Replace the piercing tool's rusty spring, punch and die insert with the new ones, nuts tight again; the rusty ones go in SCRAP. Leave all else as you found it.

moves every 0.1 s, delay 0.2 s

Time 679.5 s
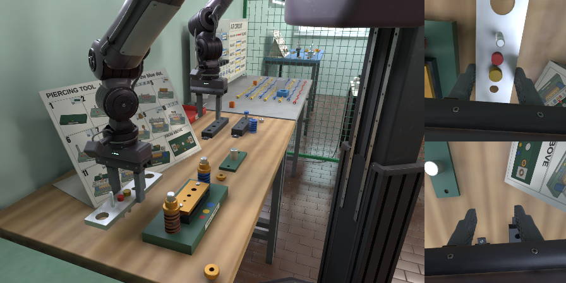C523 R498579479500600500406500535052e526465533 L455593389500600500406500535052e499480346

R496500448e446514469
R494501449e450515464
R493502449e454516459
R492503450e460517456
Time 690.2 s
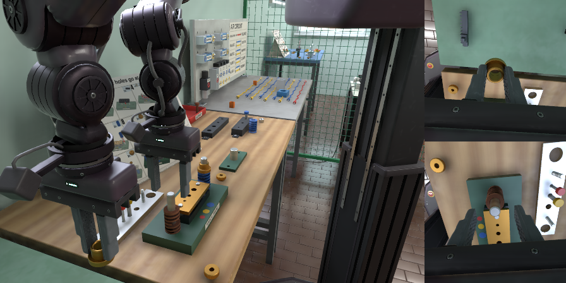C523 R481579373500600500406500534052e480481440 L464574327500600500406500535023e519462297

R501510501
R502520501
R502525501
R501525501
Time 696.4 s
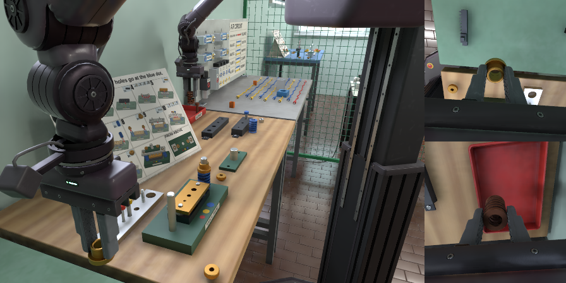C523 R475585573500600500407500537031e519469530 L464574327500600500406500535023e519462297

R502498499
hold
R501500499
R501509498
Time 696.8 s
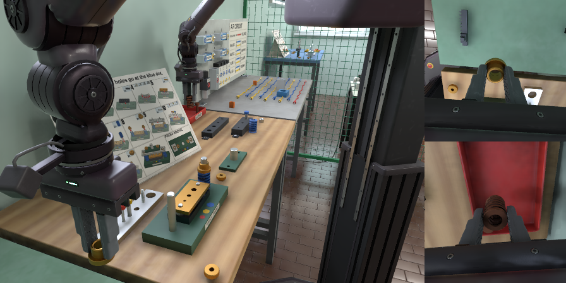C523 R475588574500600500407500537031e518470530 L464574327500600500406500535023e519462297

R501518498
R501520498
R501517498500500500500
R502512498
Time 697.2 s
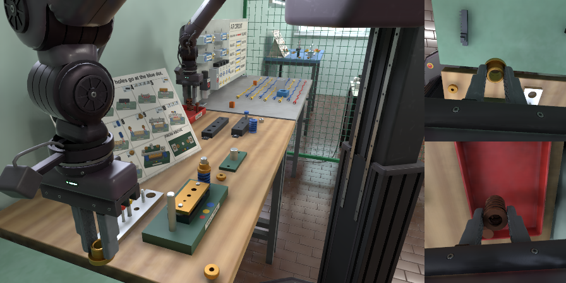C523 R475592574500600500407500537031e516473528 L464574327500600500406500535023e519462297

R502506499500500500500
R502502499
hold
hold
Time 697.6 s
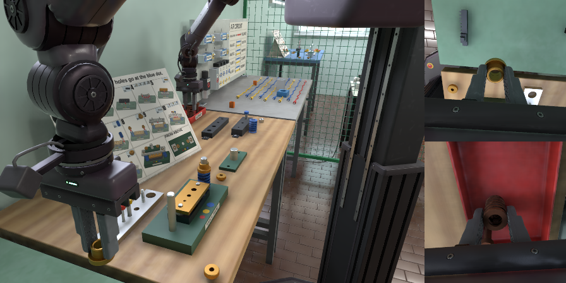C523 R475599574500600500407500537031e514479525 L464574327500600500406500535023e519462297

hold
R502500499500500500515
hold
hold
hold
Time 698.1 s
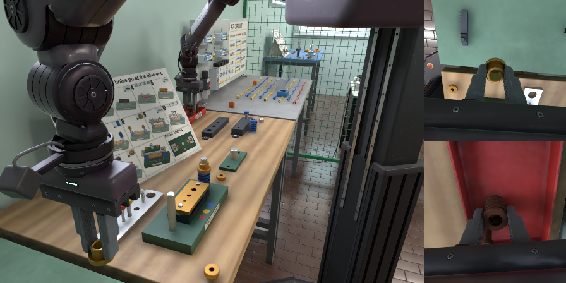C523 R475599574500600500407500537031e514479525 L464574327500600500406500535023e519462297

R501499499
hold
R501494499
R501489499
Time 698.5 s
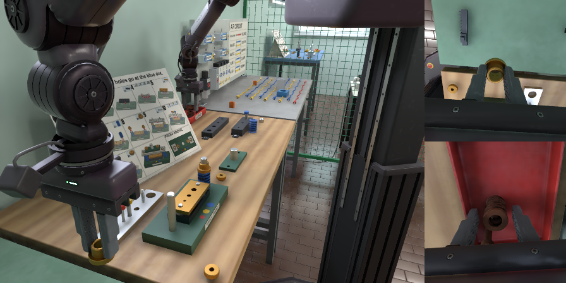C523 R475599574500600500407500537046e514479525 L464574327500600500406500535023e519462297

R502483499500500500506
R503477499
R510477494
R521482485
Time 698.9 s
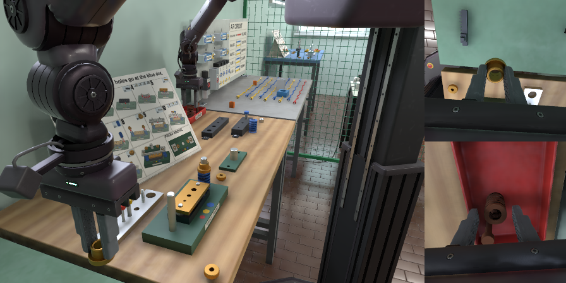C523 R475592574500600500407500537046e516473528 L464574327500600500406500535023e519462297

R531486478
R538488473
R541491471499499500500
R541493470
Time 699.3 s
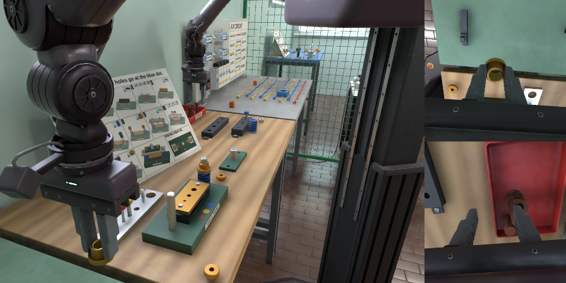C523 R485587567500600500407500537052e528465534 L464574327500600500406500535023e519462297

R541494470
R541495470
R541495471
R542496471500499500500
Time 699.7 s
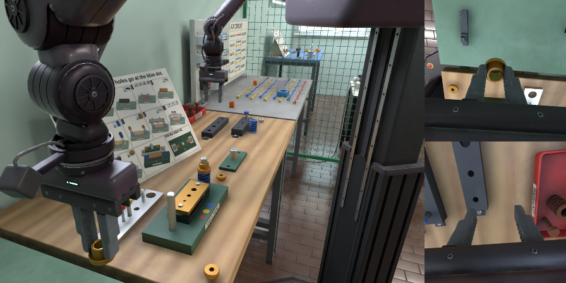C523 R503584554500600500407500536052e549459537 L464574327500600500406500535023e519462298

R542497470
R542498470
R542500471
R541501471
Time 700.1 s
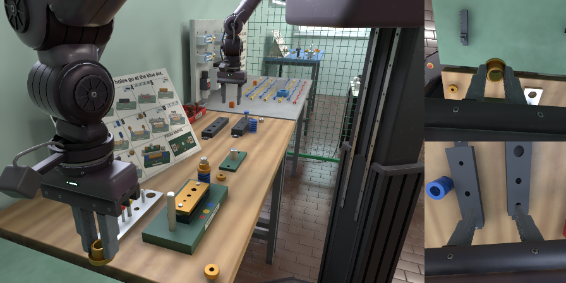C523 R521582541500600500406500535052e563452535 L464574327500600500406500535023e519463298

R536503474
R529506480e511499496
R519506487e506502498
R508503494
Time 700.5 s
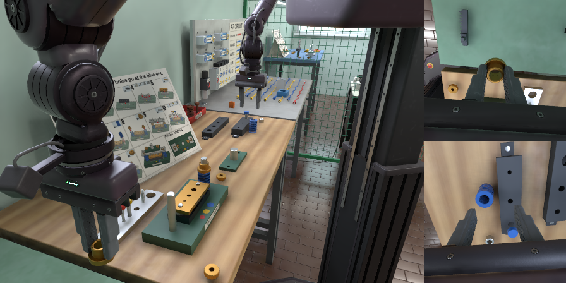C523 R538584529500600500406500535052e572447532 L464574327500600500406500535023e519463298

hold
hold
hold
hold
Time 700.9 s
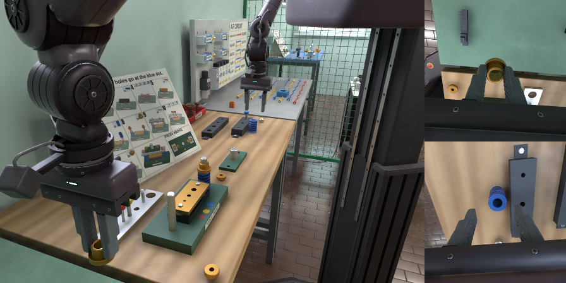C523 R541585527500600500406500535052e574447532 L464574327500600500406500535023e519463298

hold
R502500498
hold
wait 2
R500510501500499500500
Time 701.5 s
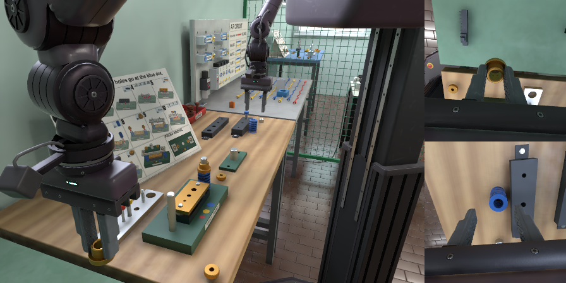C523 R541585527500600500406500535052e574447532 L464574327500600500406500535023e519463298

R499522501
R499526501
R499525501e469515509
R500519501e465510507
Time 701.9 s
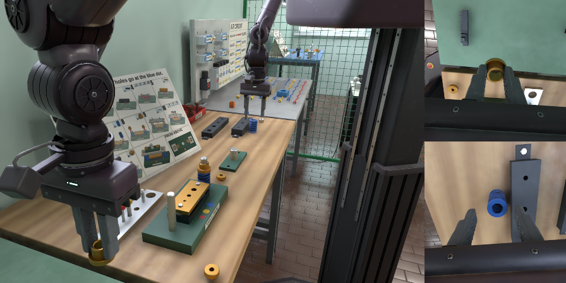C523 R541592527500600500406500534052e569451534 L464574327500600500406500535023e519463298

R502512500501500500460e464504505
R503506498500500500460e475503502
R502501498500500501460e487499501
R501499499500500501460
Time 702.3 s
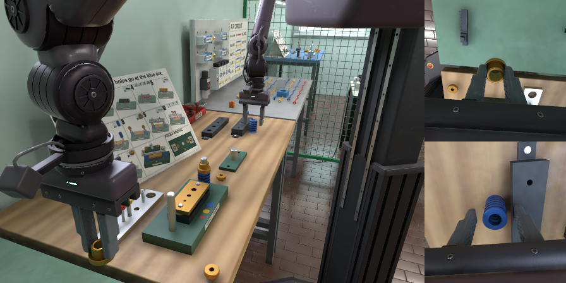C523 R541600528500600500406501535046e553456537 L464574327500600500406500535023e519463298

R501499499500500500468
hold
hold
hold
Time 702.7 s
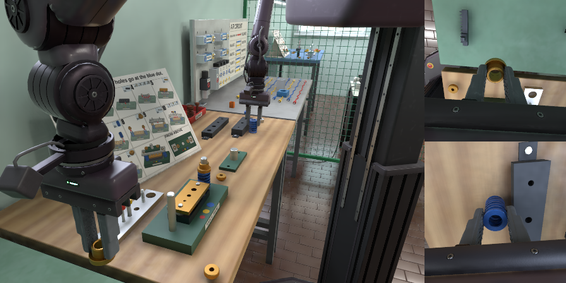C523 R541600527500600500406500534030e552456537 L465574327500600500406500535023e519462298

hold
R501492500e503495499 L501499499
R501485500e506486499
R502478499e510481497
R500474497e512478496
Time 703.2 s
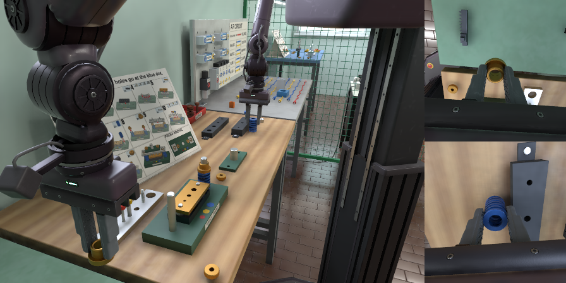C523 R541598528500600500406500534030e552455537 L464574327500600500406500535023e519463298

R497476488
R492480476
R487484463
R483485455
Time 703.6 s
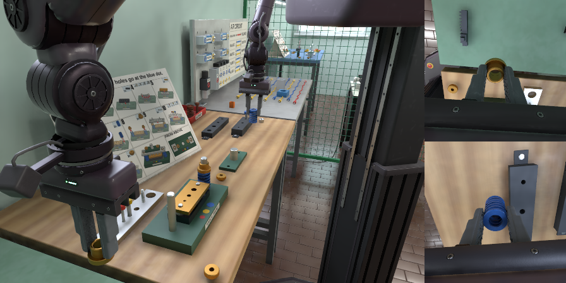C523 R539588524500600500406500534030e558446535 L464574327500600500406500535023e519462298

R482486451
R482487451e490513503
R482488450
R483488450
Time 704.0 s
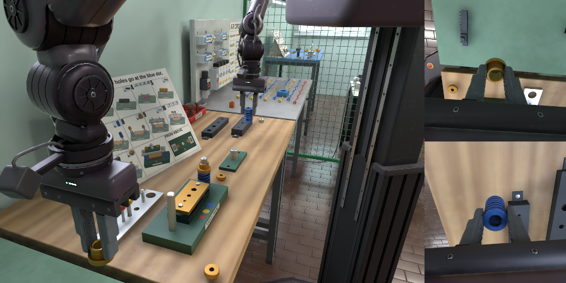C523 R532581504500600500406500535030e557446535 L464574327500600500406500535023e519462298

R483488451
R482489451
R482489451
R482489450
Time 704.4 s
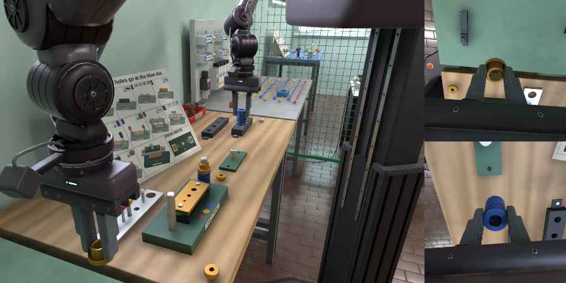C523 R523576482500600500406500534030e547455537 L464574327500600500406500535023e519463298

R483490450e431533476
R483490451
R482490451e432521457
R483490450e438516450
